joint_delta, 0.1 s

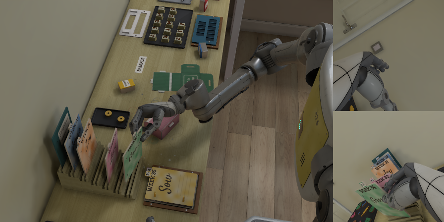R joints 12 45 -47 112 -21 -11 140, 559 -79 163, 17 95 -25, 99 -16 5, 0, tips 18 44 133, 26 58 133, 6 57 130, -11 43 72. L joints 3 94 -48 139 -59 -66 -138, 486 331 371, 79 -60 12, -61 -79 -2, 104, tips 9 10 133, 25 -112 135, 6 -113 135, -11 -113 131. Torso joints 774. Base. Camera 360 665 1176, 10 -64 -76, -98 -17 1

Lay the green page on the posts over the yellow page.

R552563444548544441559500t507534482i496483491m499485490r500500500 L500502501501501500500500t500500500 T499 B500500500
